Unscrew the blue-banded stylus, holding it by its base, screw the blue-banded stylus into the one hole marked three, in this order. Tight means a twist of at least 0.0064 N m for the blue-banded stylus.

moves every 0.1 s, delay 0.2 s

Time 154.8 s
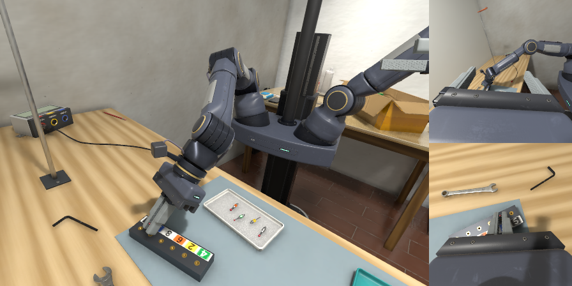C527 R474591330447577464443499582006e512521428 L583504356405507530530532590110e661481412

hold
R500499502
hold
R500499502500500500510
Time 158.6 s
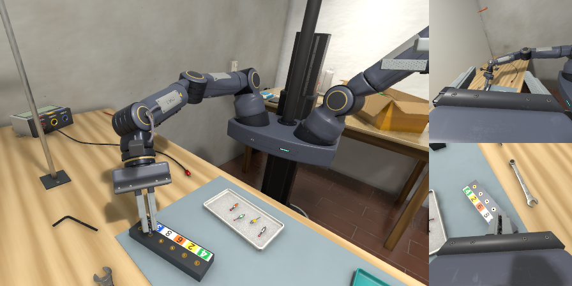C527 R475591330525577441408500462006e484541440 L583503356405507530530532590110e662481412

R499500501500533500500
R500500502500534499500
R500500502500535499500
R499500502500537499500
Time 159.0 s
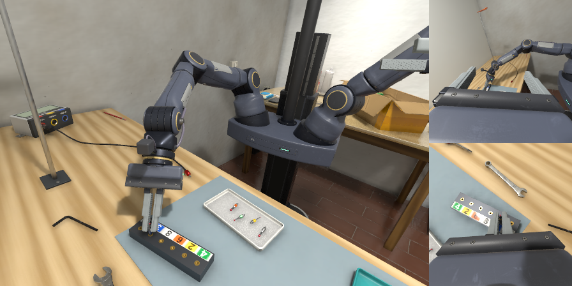C527 R475591330495576436400499506007e484525443 L583503356405507530530532590110e662481412

R499499502500538499500
R499499502500538499500
R499499502500537499500
R499499502499533500500
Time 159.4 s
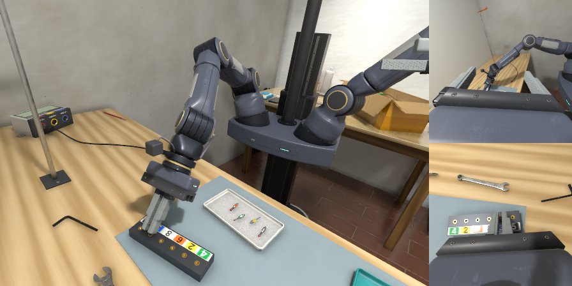C527 R474591330463576447418500557006e503516434 L583504356405507530530532590110e662481412

R499499502499526500500
R500499502500515500500
R500499502
hold
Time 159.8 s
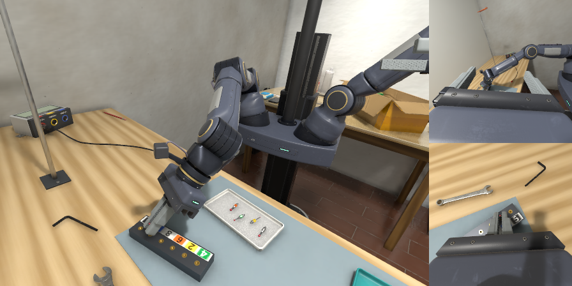C527 R474591330442576473457500590006e518533423 L583504356405507530530532590110e661481412

hold
R500499502499500500510
R500499502499500500508
hold
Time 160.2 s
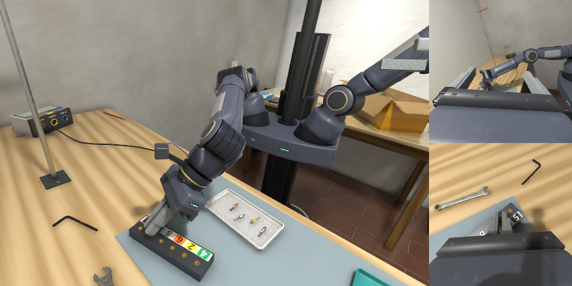C527 R474591330441576474459500591006e518533423 L583503356405507530530532590110e661481412

hold
hold
hold
R499499501500494500500
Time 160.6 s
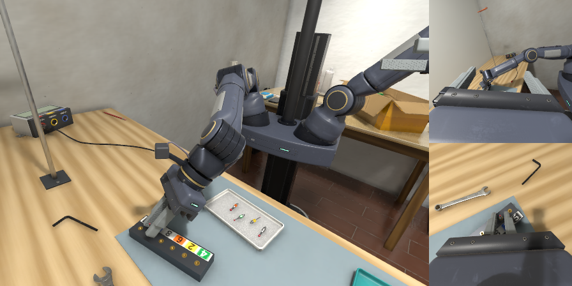C527 R474591330441576473459500591014e518532423 L583503356405507530530532590110e661481412

R499499501500484500500
R500499502500476500500
R501500501500466499500e469468521
R501500501501458499500
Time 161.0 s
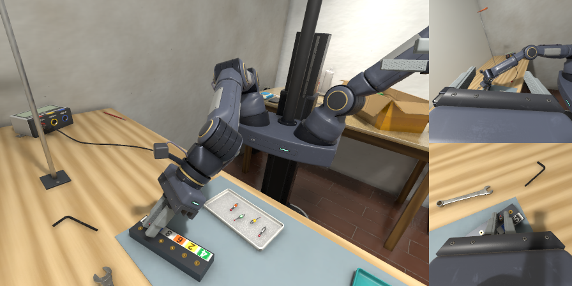C527 R474591330444576467449500586014e515526425 L583504356405507530530532590110e661481412

R501499501500458500500
R502499500499462500500
R502499500500464499500
R500498501500464499500
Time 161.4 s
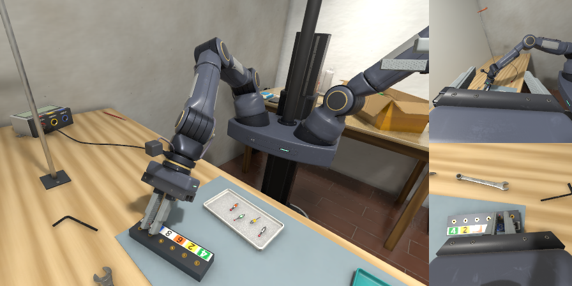C527 R474591330475577441408499539014e493518439 L583503356405507530530532590110e661481412

R499498501499464499500
R499499501499467499500
R500500502500471500500
R501500502500475500500
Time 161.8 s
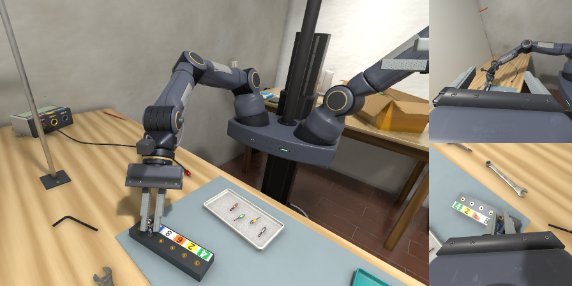C527 R475591330508577436401500486014e481535443 L583503356405507530530532590110e662481412

R502500502500485500500
R501500502500495500496
R500499502499499500500
hold
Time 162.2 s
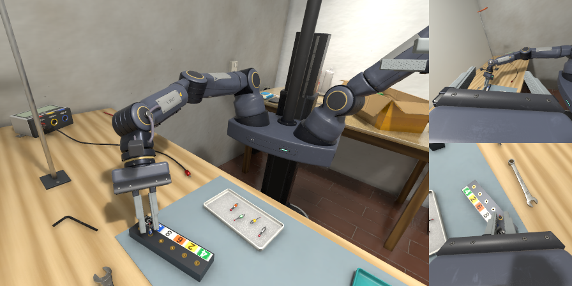C527 R475591330526577442409500459014e485542438 L583504356405507530530532590110e661481412

R500499501500500500497
hold
R500499501500500500497
R500499501500502500500
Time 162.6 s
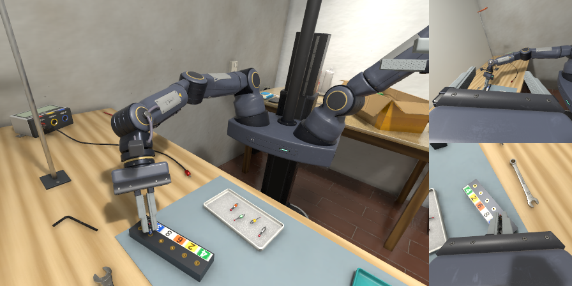C527 R475591330527577442409500458007e486542438 L583503356405507530530532590110e661481412

R500498501500511500500
R499499501499522500506
R499499501499529500500
R499499501500532500500e507462503
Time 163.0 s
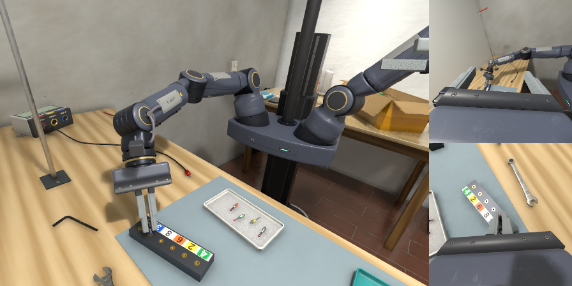C527 R475591330523577440407500464006e483540440 L583503356405507530530532590110e661481412

R500499501500534499500
R500500501500535499500
R499500502500535499500
R499500502500537499500
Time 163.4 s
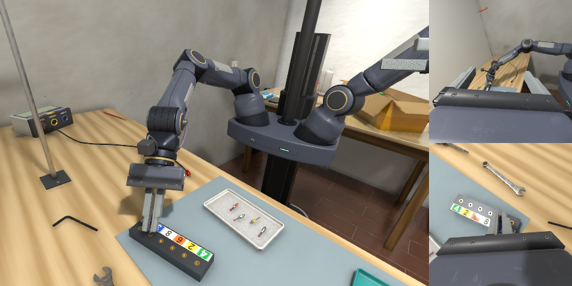C527 R475591330492576436401499511006e485524443 L583503356405507530530532590110e662481412

R499499502500538499500
R499499502500538499500
R498499502500536500500
R499499502499531500500
